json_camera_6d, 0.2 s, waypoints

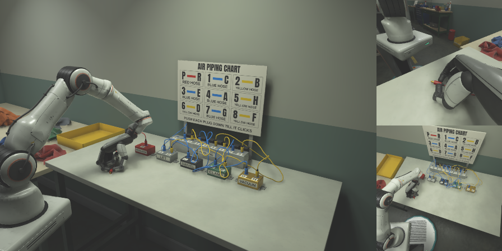R -354 219 1284, 1 98 -21, -100 1 -4, 0, tips 25 54 153, 26 81 155, 9 62 91, -14 59 81, -31 59 74. Base. Camera 596, 1 -95 -30
{"arm": {"position": [-0.354, 0.219, 1.284], "rotation": [0.039, -0.206, -0.978, -0.999, 0.006, -0.041], "gripper": 0.000, "thumb": [0.025, 0.054, 0.153], "index": [0.026, 0.081, 0.155], "middle": [0.009, 0.062, 0.091], "ring": [-0.014, 0.059, 0.081], "little": [-0.031, 0.059, 0.074]}, "base": [0.000, 0.000, 0.000]}

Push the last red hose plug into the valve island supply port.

{"arm": {"position": [-0.354, 0.191, 1.275], "rotation": [-0.001, -0.132, -0.991, -1.000, 0.014, -0.001], "gripper": 0.000, "thumb": [0.026, 0.060, 0.150], "index": [0.027, 0.074, 0.151], "middle": [0.009, 0.065, 0.088], "ring": [-0.015, 0.061, 0.078], "little": [-0.031, 0.060, 0.072]}, "base": [0.000, 0.000, 0.000]}
